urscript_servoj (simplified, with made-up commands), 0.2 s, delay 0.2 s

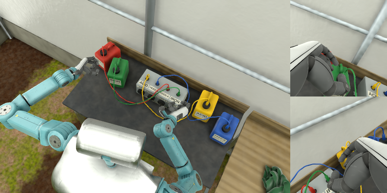R joints 32 15 -51 119 -24 -87 126, 527 -62 1065, 71 50 -49, 57 -82 0, 15, tips 17 26 107, 17 68 108, 7 44 74. L joints -36 72 32 120 60 -23 85, 473 386 1103, 50 -70 -50, -81 -59 1, 14, tips 17 -26 107, 17 -68 108, 6 -43 74. Torso joints 379. Base. Camera -94 -188 2305, 40 21 -89, 50 -86 3
right: servoj([0.5656, 0.2674, -0.8852, 2.0719, -0.4190, -1.5215, 2.1974])
right: rq_move(215)
right: set_thumb([0.017, 0.026, 0.107])
right: set_index([0.017, 0.068, 0.108])
right: set_middle([0.007, 0.044, 0.074])
left: servoj([-0.6272, 1.2531, 0.5634, 2.0866, 1.0505, -0.4084, 1.4913])
left: rq_move(217)
left: set_thumb([0.017, -0.026, 0.107])
left: set_index([0.017, -0.068, 0.108])
left: set_middle([0.006, -0.043, 0.074])
set_torso([0.379])
set_base([0.000, 0.000, 0.0000])

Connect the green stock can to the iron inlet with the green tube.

right: servoj([0.5655, 0.2691, -0.8849, 2.0758, -0.4199, -1.5253, 2.1934])
right: rq_move(214)
right: set_thumb([0.017, 0.025, 0.106])
right: set_index([0.018, 0.068, 0.107])
right: set_middle([0.007, 0.044, 0.075])
left: servoj([-0.6370, 1.2499, 0.5797, 2.0888, 1.0643, -0.4156, 1.4768])
left: rq_move(216)
left: set_middle([0.007, -0.043, 0.074])
set_base([0.000, 0.000, 0.0002])
